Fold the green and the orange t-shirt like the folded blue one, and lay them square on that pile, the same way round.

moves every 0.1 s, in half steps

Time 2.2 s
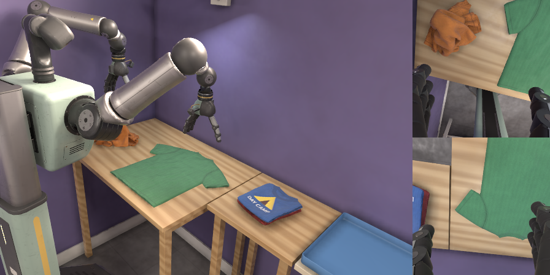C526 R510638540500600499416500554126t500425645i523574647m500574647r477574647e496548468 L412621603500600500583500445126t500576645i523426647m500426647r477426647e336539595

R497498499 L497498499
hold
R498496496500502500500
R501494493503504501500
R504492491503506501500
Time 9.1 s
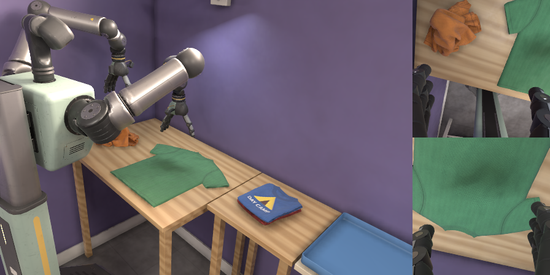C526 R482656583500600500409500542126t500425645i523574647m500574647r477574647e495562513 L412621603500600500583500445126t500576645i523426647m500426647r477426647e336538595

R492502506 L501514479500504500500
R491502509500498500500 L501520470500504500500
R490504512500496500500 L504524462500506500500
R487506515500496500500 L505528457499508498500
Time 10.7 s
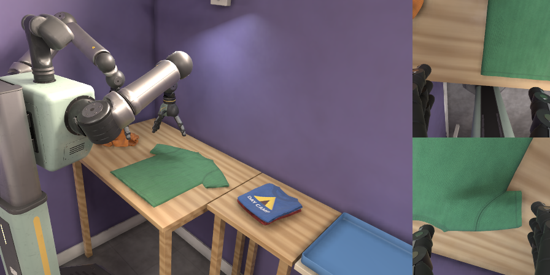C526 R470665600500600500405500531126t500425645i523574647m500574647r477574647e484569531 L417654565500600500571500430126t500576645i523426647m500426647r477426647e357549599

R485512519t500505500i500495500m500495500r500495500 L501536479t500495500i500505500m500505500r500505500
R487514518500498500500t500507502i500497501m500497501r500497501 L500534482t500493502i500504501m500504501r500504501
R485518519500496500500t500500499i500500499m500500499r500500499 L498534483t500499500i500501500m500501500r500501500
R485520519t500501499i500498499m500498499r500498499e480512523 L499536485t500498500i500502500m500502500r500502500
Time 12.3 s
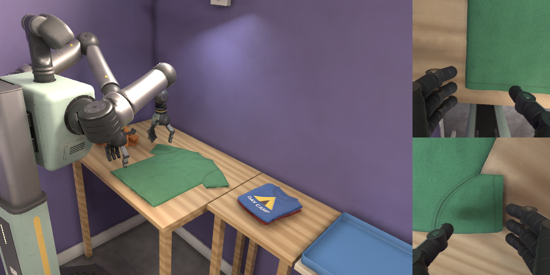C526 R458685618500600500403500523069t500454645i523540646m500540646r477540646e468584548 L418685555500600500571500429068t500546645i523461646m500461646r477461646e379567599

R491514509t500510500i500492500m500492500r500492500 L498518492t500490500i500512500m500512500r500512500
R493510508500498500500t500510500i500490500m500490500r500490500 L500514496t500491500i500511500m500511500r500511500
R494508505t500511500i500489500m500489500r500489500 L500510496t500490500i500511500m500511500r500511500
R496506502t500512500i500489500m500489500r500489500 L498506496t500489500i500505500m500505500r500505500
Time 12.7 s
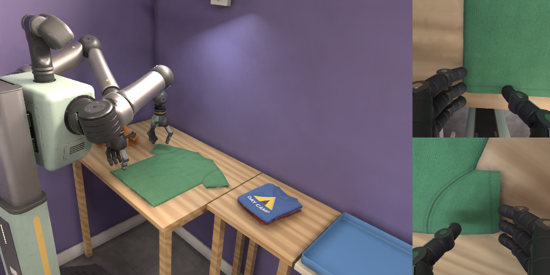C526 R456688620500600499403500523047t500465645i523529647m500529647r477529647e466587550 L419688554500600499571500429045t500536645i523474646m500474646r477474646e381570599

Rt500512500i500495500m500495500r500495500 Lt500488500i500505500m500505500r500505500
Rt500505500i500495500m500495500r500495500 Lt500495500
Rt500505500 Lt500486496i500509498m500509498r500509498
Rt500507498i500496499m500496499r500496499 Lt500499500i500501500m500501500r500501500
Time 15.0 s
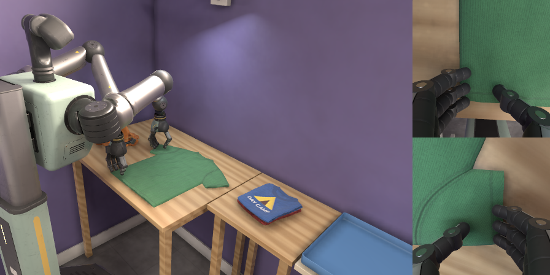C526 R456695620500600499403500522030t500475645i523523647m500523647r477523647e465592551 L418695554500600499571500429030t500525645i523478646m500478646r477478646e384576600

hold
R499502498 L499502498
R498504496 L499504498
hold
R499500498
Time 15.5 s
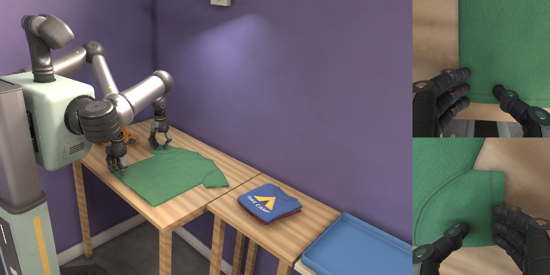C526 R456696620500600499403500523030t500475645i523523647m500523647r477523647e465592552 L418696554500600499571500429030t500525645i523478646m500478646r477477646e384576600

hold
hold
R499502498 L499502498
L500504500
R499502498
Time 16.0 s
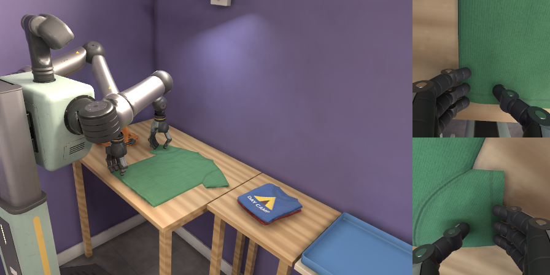C526 R456696620500600499403500522030t500475645i523523647m500523647r477523647e465592552 L418696554500600500571500429030t500525645i523477646m500477646r477477646e385576599

hold
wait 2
R499502498502500499500 Lr500499501
R499502498501500502500 L499502498503500501500i500499501m500499501
R499504498502500504500 L499502498504500503500t500500499
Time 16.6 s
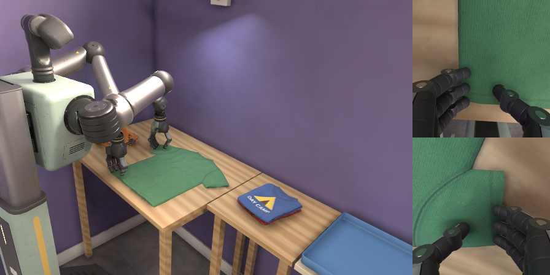C526 R456696620499600500403499522030t500475645i523523647m500523646r477523647e466592551 L418696553499600501571501429030t500525645i523477647m500477647r477477646e385576599

R499504498502500504500 L499502498504500503500
hold
Li500499500m500499500
Rt500501500i500498500m500498500r500498500 Lt500499500i500501500m500501500r500501500
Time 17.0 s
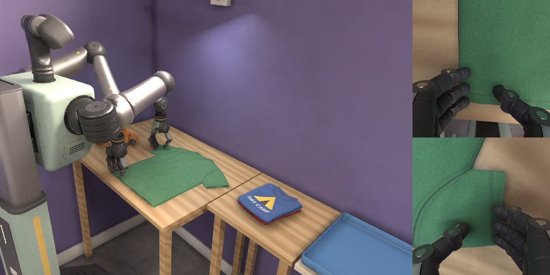C526 R456696620498600501403498522030t500475645i523523647m500523647r477523647e467592551 L418696553498600502571502429030t500525644i523477647m500477647r477477647e386576598

Rt500504499 Lt500497499i500503499m500503499r500502499
R499504498t500513496i500493498m500493498r500493498 Lt500489497i500507498m500507498r500506498
Rt500521493i500489497m500489497r500489497 Lt500482494i500511497m500511497r500510497
R501502497t500523490i500487496m500487496r500487496 Lt500478491i500512496m500512496r500512497
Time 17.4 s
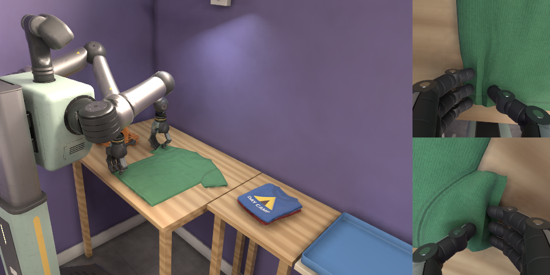C526 R456697620498600501403498522010t500488641i523515644m500515644r477515645e467593551 L418697554498600502571502429012t500514641i523485645m500485645r477484644e386576598

Rt500519492i500489497m500489497r500489497 L501500497t500478490i500513496m500513496r500513496
R503498496t500509497i500493499m500493499 Lt500487495i500509498m500509498r500509498
R503498496t500501502i500498501m500496500r500498501 L502498495t500496500i500504500m500506499r500504500
R503498496t500498503i500501502m500496501r500501502 L502498495t500501503m500505500r500500502
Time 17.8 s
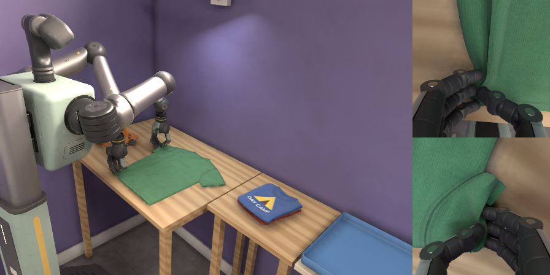C526 R457697619498600501403497522000t500496639i523508644m500512645r477508643e467593551 L419696553498600502571502429000t500503638i523493643m500488645r477493643e387576598

R504500498t500497503m500497500 L502500495t500504504i500499502r500498502
R505500497t500497503m500497500 L504500496m500504500
R505500497t500497502i500500501r500501501 L504502496t500504503r500499501
R505500497m500497500r500500501 L503502496t500502502r500500501
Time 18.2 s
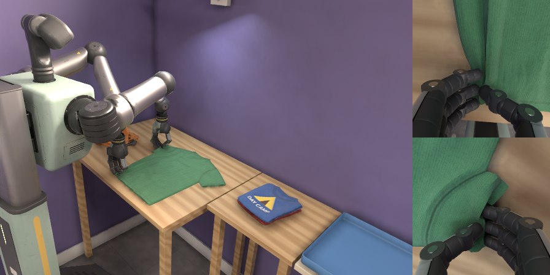C526 R458696619497600501403497522001t500493642i523510645m500511646r477509645e468593550 L419696552498600502571502429000t500506641i523492645m500491645r477491644e387577597

R504500496t500504499i500497500m500495499r500497500 L502500495t500498500i500502500m500504499r500502500
R504500496t500507497i500495498m500493498r500495498 L502500495t500495498i500504499m500505498r500504499
Rt500515492i500490496m500489496r500490496 L502502495t500488493i500508497m500510496r500508497
R503502496t500515492m500488496 L502502495t500488494
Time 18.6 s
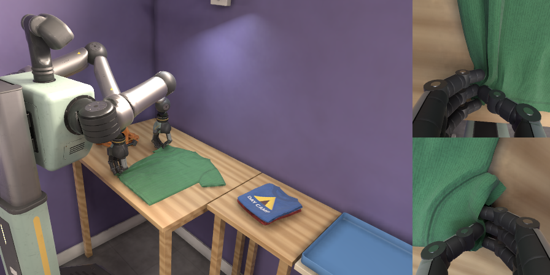C526 R459696619497600501403497522000t500495641i523504643m500511646r477503643e468592550 L420696552498600502571502429000t500503639i523496643m500491645r477496643e388577596

Rt500513493i500494498r500495498 Lt500491496m500509497
Rt500510495i500497499m500489496r500499500 Lt500495498i500502500r500502500
Rt500512494i500497499m500487495r500498500 Lt500493497i500503499m500511496r500502500
R501502497t500520488i500492497m500482493r500494498 Lt500484491i500508497m500517493r500507498
Rt500521487i500491496m500481492r500493497 Lt500483489i500510495m500518492r500508496
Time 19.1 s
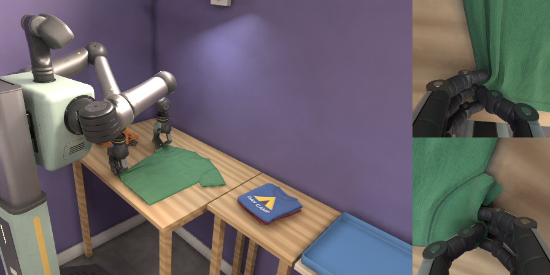C526 R459696619497600501403497522000t500497641i523502643m500512646r477499642e469592550 L420696552499600502571502429000t500500639i523499643m500490646r477500642e388577596

Ri500491496m500480492r500494497 L499502498t500483489i500509496m500519492
Rt500519487i500492496m500479491r500495498 Lm500520492r500505498
Rm500478491 Lt500484489i500506497
Lt500484489m500521491
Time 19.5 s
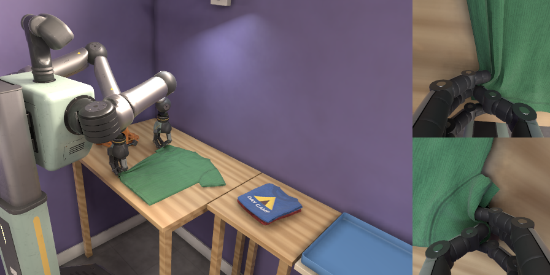C526 R459696619497600501403497523000t500501639i523499642m500513647r477493640e469592550 L420696551498600502571502429000t500499639i523503642m500489647r477508639e388577596

Li500507497
R499504498i500493497 Lt500483489
hold
Lm500522491
Rm500477490 Lr500501500
Ri500493496 Li500507496
Lt500483488
hold
hold
hold
hold
hold
hold
Rt500517489
hold
hold
Rm500476490
Rt500517488
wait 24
Rt500516489i500494497r500498499
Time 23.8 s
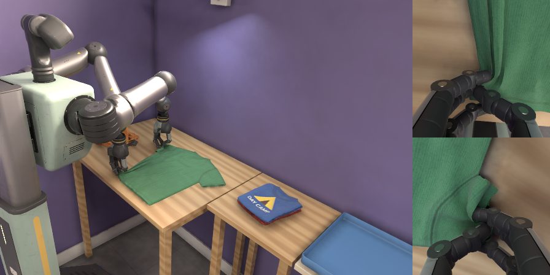C526 R459696619497600501403497523000t500504638i523497642m500514648r477492639e469592550 L420696551499600502571502429000t500498639i523503642m500489647r477509639e388577596

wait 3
R499498498500500500500 L497500499
R500490496501502502500r500499500 L499494498501500502500
R503476492502504504500i500494497 L499486498m500523490
R504462489504506503500 L500480496503500501500t500483488
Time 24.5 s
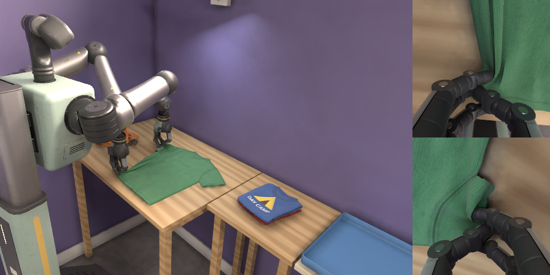C526 R460694618496600501403496524000t500504638i523496642m500515648r477492640e471591548 L421695552498600502571503429000t500498639i523505641m500489647r477509639e388576596

R505454488504508503500m500474489 L499474494504500503500r500501500
R504452489503508505500 L499472494i500505498e497476490
R505456488503508505500 L500474496502500504500
R504460491503506505500r500498499 L501476497t500483488m500524490
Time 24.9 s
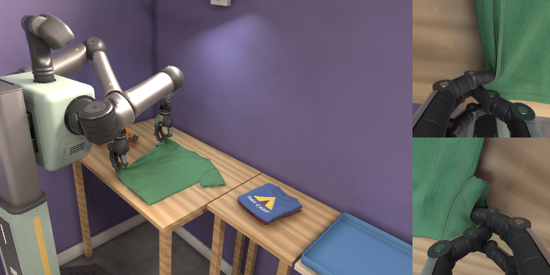C526 R461684616493600504405492530000t500504638i523496642m500515649r477492640e477585544 L421689551496600504571506430000t500497639i523506641m500489648r477510639e388571593

R503468492502506504500 L501482497i500505497
R500478496i500495497 L497488499
R498490496 L497494499i500505497m500524489
R499496498500500500500 Lt500482487
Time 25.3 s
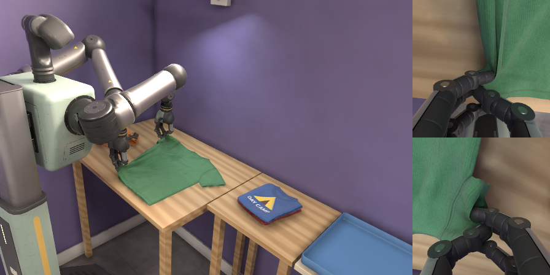C526 R461679615492599505406490532000t500504638i523495641m500515649r477491639e479582541 L421686551495600504571506430000t500498639i523507641m500489648r477510639e387569593

hold
hold
hold
R500496496503502501500 L498498496503500501500
R504490491504506503500 L500498496
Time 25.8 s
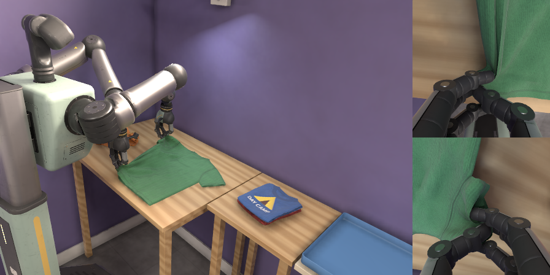C526 R462679615491599506406490532000t500504638i523495641m500515649r477491639e480582540 L421686551495600505571507430000t500497639i523507641m500489648r477510639e388569592

R512484483504510504500 L502496495
R516482479507514505500 L504496494501500502500
R520480472508518507500 L503496492r500501500
R524476468509520509500 L504494491504500503500
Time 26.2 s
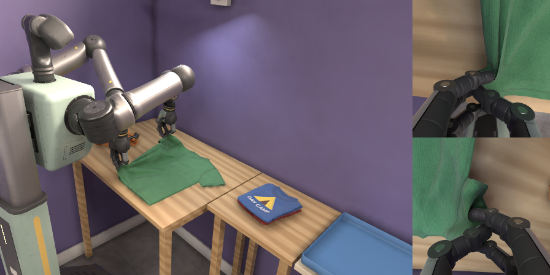C526 R465676611488599512410484541000t500504638i523494641m500515649r477491639e489581533 L422686550494600506571508430000t500497639i523507641m500489648r477510639e389569591

R526478467509520509500 L504494491
R525480465509520509500e545498442 L506496490504500503500i500505498
R524484468509520509500 L504496491
R522490469509520509500t500515490 L504498491501500502500m500525489
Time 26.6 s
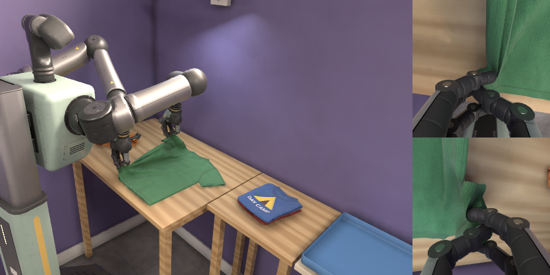C526 R471672604484596521419475553000t500504638i523493640m500515649r477491639e499581519 L423685548492599508570512430000t500497639i523509640m500489648r477511639e392568587

R522498469509520509500 L504500494501500502500
R521502471509518509500 L504500491503500501500t500482487
R521506471509520509500t500515489m500473488 L504502491504500503500r500501500
R523508470509520509500m500472488 L504502491t500481487
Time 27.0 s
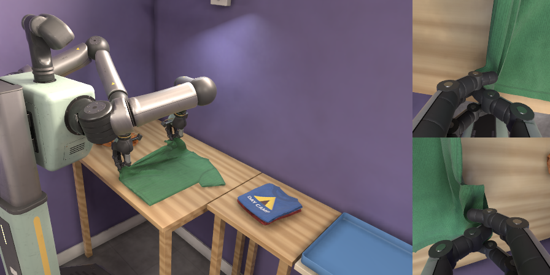C526 R477672598482594530430466563000t500505638i523492639m500516649r477491639e507585507 L425685546490599510570514430000t500497640i523511640m500489649r477511639e394569585

R522512469509520509500 L504504491501500502500i500502499m500526488
R522514469510520511500 L504506491503500501500r500501499
R521516471510520511500 L504506491503500501500t500481486i500502499m500528488r500502499
R521516471509520509500t500515490i500499500e514520448 L506506490503502501500t500480485
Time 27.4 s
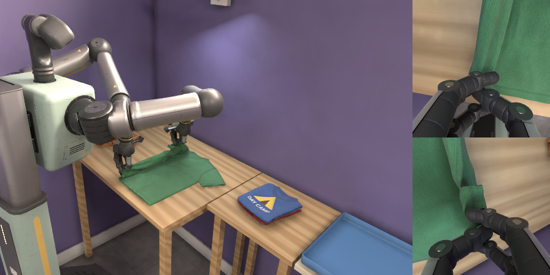C526 R483675592480590539443457570000t500505638i523491639m500516649r477491639e513591493 L427687544489599511570516431000t500496641i523512639m500488649r477512639e397570582

R518516473509518509500 L505506493i500502500m500529487r500502500
R518516478508516507500 L504506494501500502500t500478484i500503500m500531487r500502500
R518520478506516508500i500499500 L504506494r500502500
R516522479506516508500r500498500 L503508492m500531486e512520496
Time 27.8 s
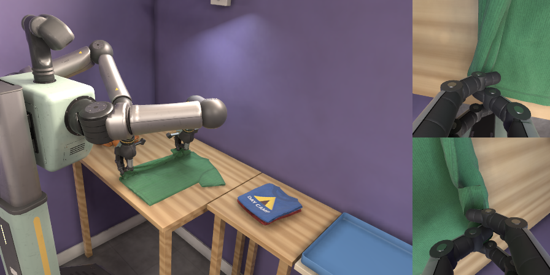C526 R487680587480586547455449574000t500506638i523491639m500516649r477491639e515595483 L428688543488598512570517430000t500497642i523515639m500487650r477514639e399572579

R514526479508516507500t500515489m500471488 L503510492503500501500t500477483e512526501
R514530479508516507500m500470487 L504512494e513528498
R513530478507514510500t500516489i500498499r500498499 L504512494
R514528479506514508500 L504512494
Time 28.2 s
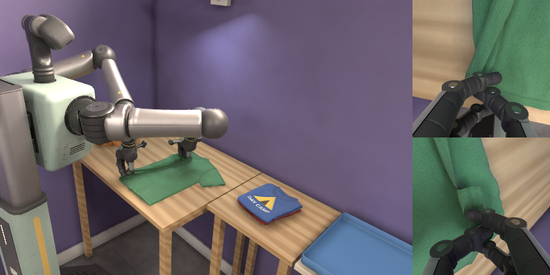C526 R491686583481582554467443575000t500506638i523490639m500516650r477490640e516601475 L430691542487598513569519431000t500496643i523516639m500487651r477515638e402577579

R512528483505512506500r500498499 L501512493500500500500
R509522487507510505500t500516488m500469487 L502508495
R506518490504508504500t500517488i500499500m500468487r500498499 L501506497e505514497
R503512492i500498500 L499504498e504518503
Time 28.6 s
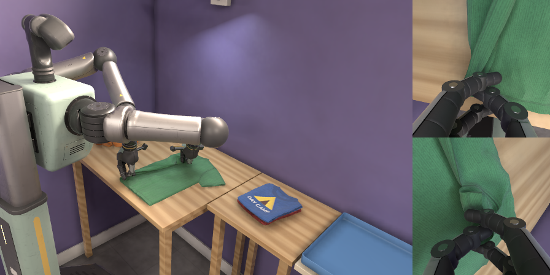C526 R494691580482579558476439575000t500505639i523489639m500517650r477488639e516605469 L431693541487598513569519431000t500496643i523516639m500486651r477515638e403579578

R501504497500502500500t500519487i500497500m500466486r500497499 L497502499500500500500e502512504
Le501504502
hold
Rt500520485m500465485r500498500
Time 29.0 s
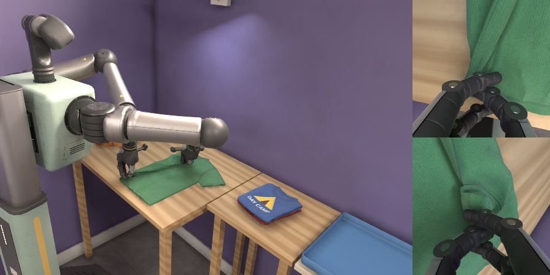C526 R494692580482579559477439576000t500506641i523486639m500518651r477486638e516605469 L431694541487598513569519431000t500496643i523516639m500486651r477515638e403580579

hold
Ri500499500
hold
R495492503499498498500 L497496499
R490486507498496496500i500499499 L496494502
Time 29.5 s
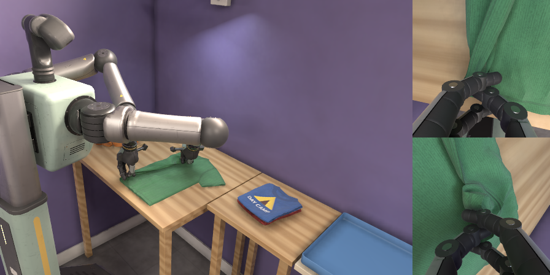C526 R494691580482579558476439576000t500506641i523485639m500518652r477485638e516605469 L431693541487598513569519431000t500495643i523516639m500486651r477515638e403580578

R485478514495490494500m500464484 L493492504499500498500
R479468521489484492500 L490488507
R472462530487480491500 L489486510496500497500
R468456534486478489500 L487484511496500496500
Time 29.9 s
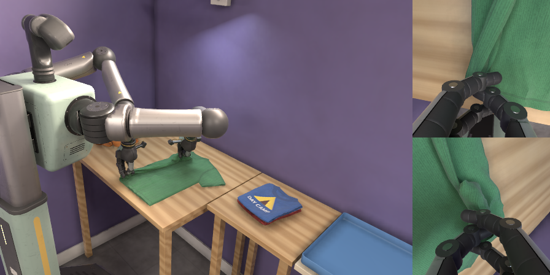C526 R489685585480585549463447576000t500507641i523485638m500518652r477485638e516600478 L429691542488599512570517430000t500496643i523516639m500486651r477515638e401578581

R467458537485476487500e491456576 L487484511
R465462538484474486500e483454587 L487486511496500497500
R467470537487474487500e478460585 L487488509496500497500
R466478535487476487500 L487492509496500497500
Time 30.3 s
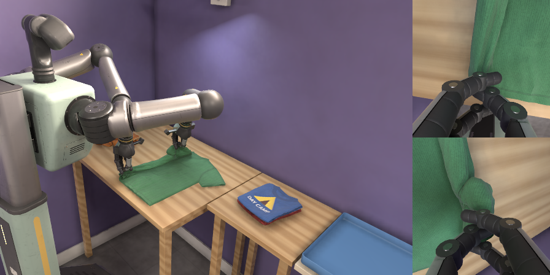C526 R482678593480591536444459572000t500507641i523485638m500519652r477485638e512591495 L427688545490599509570513430000t500496643i523516639m500486651r477515638e397576586

R466486535487476488500 L489494510498500496500
R468496534487476488500 L489498510498500496500
R467500537487474488500 L489500510496500497500
R464502540487474488500 L488500508496500497500
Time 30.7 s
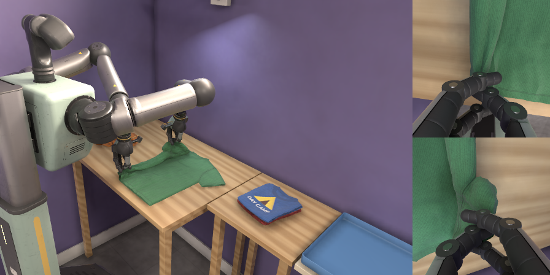C526 R475677600483596524428471563000t500508640i523485638m500519652r477485638e505586512 L425688547493599507570510429000t500495643i523516639m500486651r477515638e393576590

R462506541487472488500 L487500509
R466508539487472488500 L487500511498500496500
R465508538489474487500 L489502510496500497500
R466508535490474489500 L488502508496500497500
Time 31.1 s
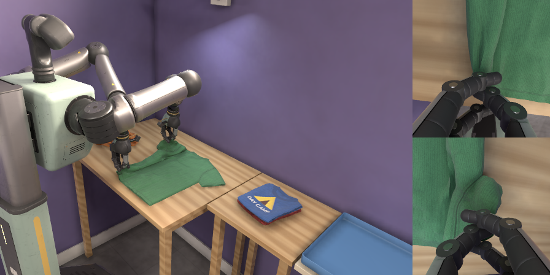C526 R468680609487598512415483549000t500507640i523485638m500519652r477485638e493584529 L423689549495600505570507429000t500496643i523516639m500486651r477515638e390576594

R471510530490478489500 L490502507498500496500
R476512528493480490500 L492502506498500496500
R479516521495482489500 L493506504496500497500
R482522518496484491500e451506540 L493508504
